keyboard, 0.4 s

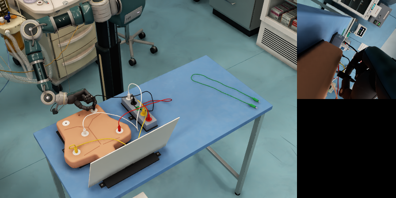R -271 1251 1254, 85 23 -47, 48 2 88, 0, tips 18 36 107, 19 58 109, 7 45 63, -10 43 56, -23 42 51. Base. Camera 1340, -1 69 72, 100 1 0

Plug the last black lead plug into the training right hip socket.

> a2 f10 w1 thumb 1 6 -6 index 2 -5 -6
